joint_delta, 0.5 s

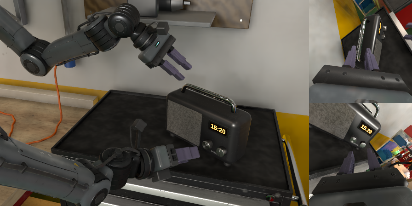R joints 63 36 -118 78 38 -20 -145, 667 -147 79, 89 39 -22, 42 -58 70, 38. L joints 36 0 -33 89 5 -75 145, 684 15 244, 75 -11 -66, -62 -46 -63, 27. Torso joints 608. Base. Camera 492 -721 523, 14 88 -45, 99 -15 1

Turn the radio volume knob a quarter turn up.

R485458511448491502512500 L494500513461495544489500 B500500500
